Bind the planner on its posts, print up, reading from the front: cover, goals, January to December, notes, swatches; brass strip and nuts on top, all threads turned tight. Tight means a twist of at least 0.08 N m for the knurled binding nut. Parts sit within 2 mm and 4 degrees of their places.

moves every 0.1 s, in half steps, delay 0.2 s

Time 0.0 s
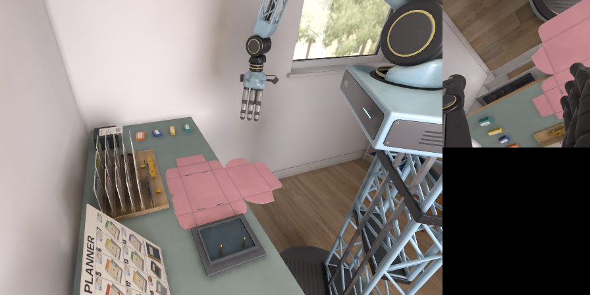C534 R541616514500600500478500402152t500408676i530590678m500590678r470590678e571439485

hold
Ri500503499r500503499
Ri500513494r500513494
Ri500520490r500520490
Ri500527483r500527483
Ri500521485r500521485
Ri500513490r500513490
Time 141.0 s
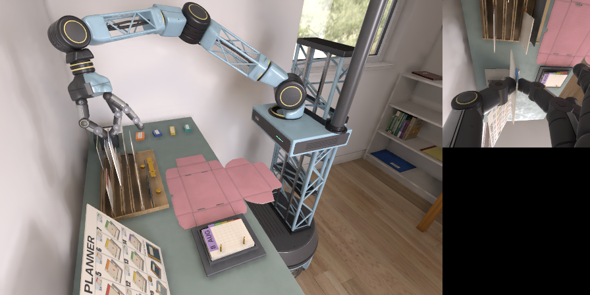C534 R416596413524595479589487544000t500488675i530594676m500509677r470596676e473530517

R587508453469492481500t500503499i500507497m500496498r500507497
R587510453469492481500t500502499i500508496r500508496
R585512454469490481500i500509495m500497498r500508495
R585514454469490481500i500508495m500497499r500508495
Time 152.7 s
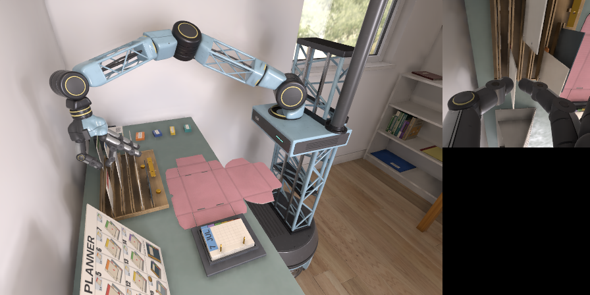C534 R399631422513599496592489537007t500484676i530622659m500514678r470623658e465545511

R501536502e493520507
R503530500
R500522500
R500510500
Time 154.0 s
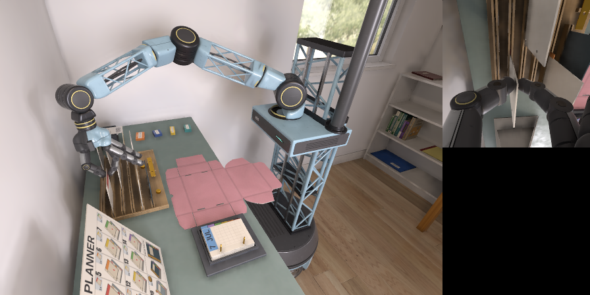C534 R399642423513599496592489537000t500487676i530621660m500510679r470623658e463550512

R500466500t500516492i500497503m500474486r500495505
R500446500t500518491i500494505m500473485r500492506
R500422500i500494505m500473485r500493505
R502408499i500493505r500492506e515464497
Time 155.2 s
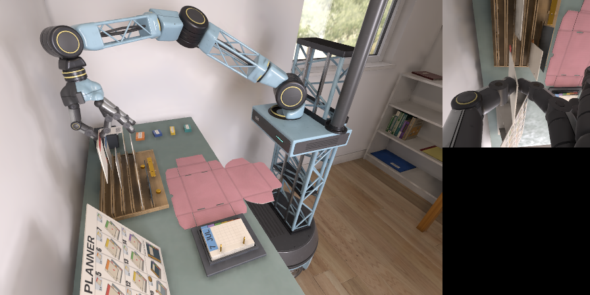C534 R405599425513599496592490537000t500488675i530608670m500508678r470601674e474528516

R500502500
hold
R506498498499500498500t500515493m500476487r500498501
R535496477487496492500t500511495m500482491
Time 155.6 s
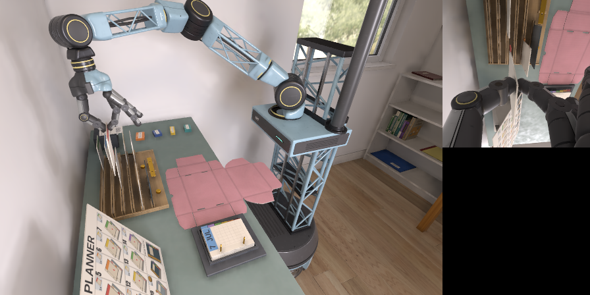C534 R408596426513599496592490537000t500488675i530608670m500508678r470596676e475526517

R567494457474492484500t500508497m500487494
R586490448469490481500t500506498m500490496
R588492444466490480500t500505498m500492496e491524549
R587494443466490480500t500504498m500493497r500502499e487532547
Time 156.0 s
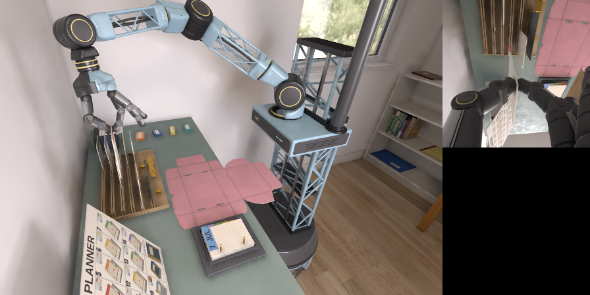C534 R416595421519597487591488540000t500488675i530608670m500508678r470594676e475527521

R586496445468490479500t500503499i500502499m500494498r500504498e484540543
R586498445468490479500i500504497m500495498r500507496
R587504443465490478500t500502499i500505496r500509496
R588508444465490478500i500506495m500496498r500509495
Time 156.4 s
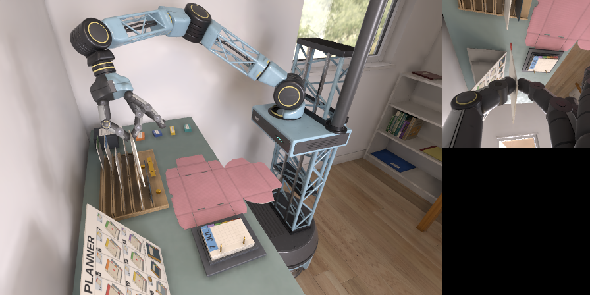C534 R435594409533589468586486550000t500487675i530608670m500509678r470596676e473532529

R588514444465490478500i500507495r500508496
R587520443465490478500i500508494r500507496
R585524444465490478500r500506497
R587528443468490479500i500505496m500497499r500504497
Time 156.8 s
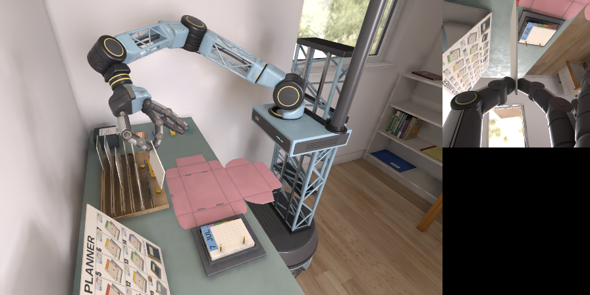C534 R456596395549571450579488560000t500487676i530612668m500509678r470608670e467548536

R587530443468490479500i500505496
R587532443466492480500r500502498
R585534447466492480500
R574528452473492483500r500502499
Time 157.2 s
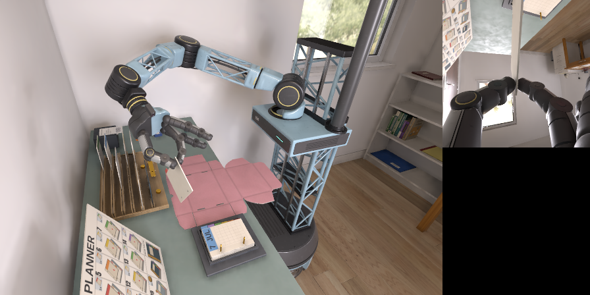C534 R472601384561553441573491567000t500487676i530615666m500509678r470612667e461563536

R558522461478494486500
R532512479487498492500i500503497
R512506496t500502500
hold
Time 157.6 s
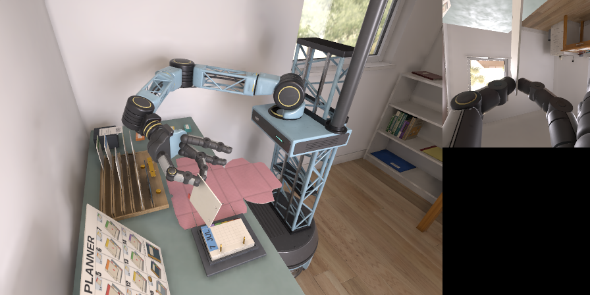C534 R489607373570532436568496573000t500487676i530616665m500509678r470615665e457588532

hold
R499500498t500504499i500506495m500494498r500501499e499514498
R500500500499500498500t500510495i500505496m500485493r500499501e499526498
R500506500503502493500t500516492i500503498m500474487r500496503e500536503
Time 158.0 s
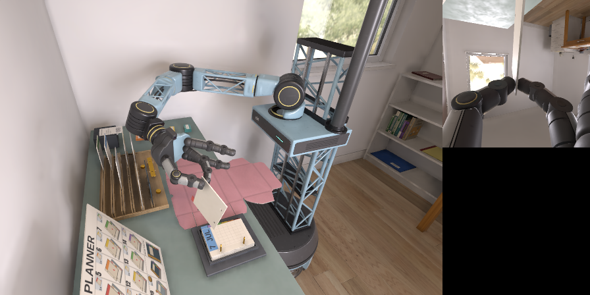C534 R489607373570531436569496573000t500487676i530613666m500510678r470615665e457588532

R500514503508508484500t500520490i500499501m500469483r500493505
R501524504512512476500i500497502m500470483r500493505
R502528506515514472500i500495503r500493504
R500530507516514471500i500496503r500495503
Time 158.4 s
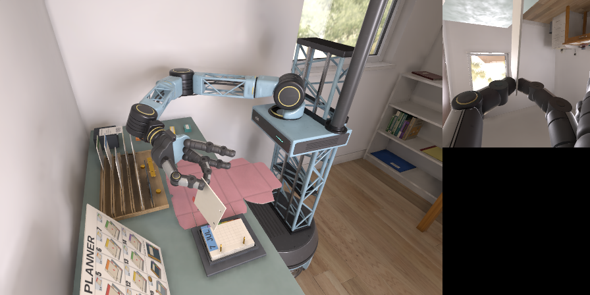C534 R489609373570528434571488570000t500489675i530614666m500508678r470610668e457595534

R500530507516514471500i500494504r500496502
R502530506515516470500r500495503
R503532508515516470500i500498501
R501530509516514471500i500499500r500496502
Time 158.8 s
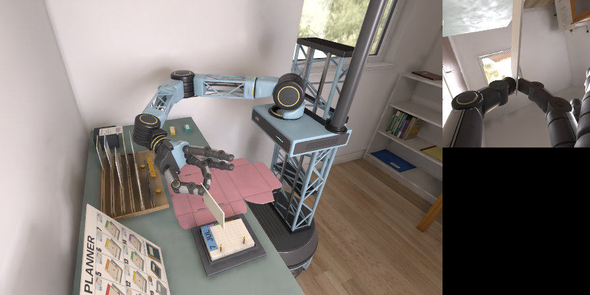C534 R489615374568522430573468561000t500489675i530609670m500508678r470604672e458598537

R500530507518514470500i500498501
R502532506518516470500i500496502
R502534506516516471500i500495502r500498501
R502534506516514471500
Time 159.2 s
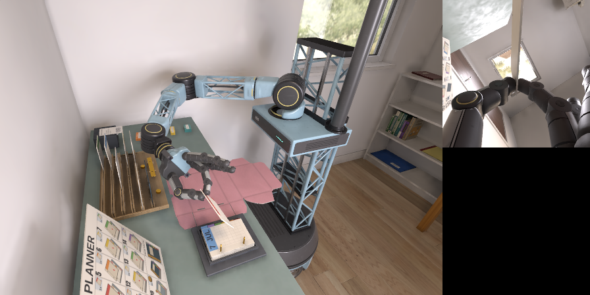C534 R490622376563515424568442545000t500489675i530604672m500508678r470599675e460603543

R500536507515514470500i500496502r500498501
R501538509515516470500i500495502
R503540510516516471500
R503542508516516471500
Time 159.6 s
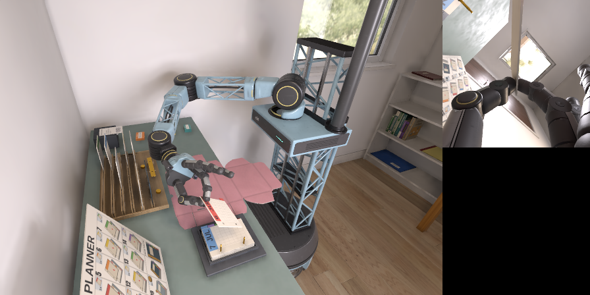C534 R490629377558512420559426532000t500489675i530599674m500508678r470598675e461606547

R501542509516514471500
R501544509518514470500
R503544508518516470500
R504544509516516471500
